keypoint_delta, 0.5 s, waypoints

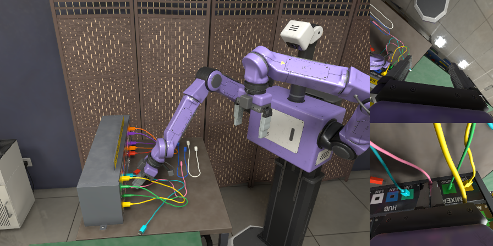R -192 760 912, -58 81 -9, 16 0 -99, 8. L 215 411 778, 0 100 0, 59 0 -81, 94. Camera 821, 1 46 89, 100 -1 0

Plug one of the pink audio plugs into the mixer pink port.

R490500498502501493500501509 L500500500
